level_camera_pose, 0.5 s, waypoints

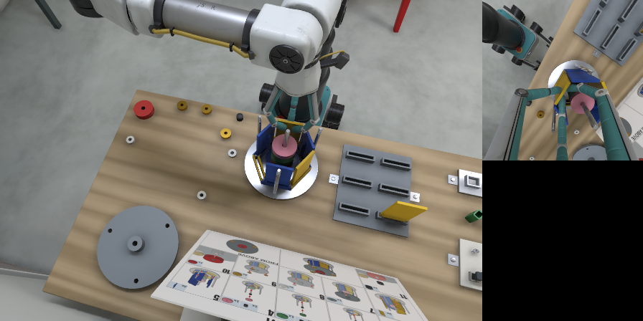R 90 626 368, 1 100 -6, -24 -5 -97, 10, tips 0 -9 199, 11 5 200, -12 5 200. Camera 738, -3 91 41, 100 3 0
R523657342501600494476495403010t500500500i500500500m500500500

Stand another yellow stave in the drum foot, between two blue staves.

R523652342501600494476495403016t500497500i503502500m497502500
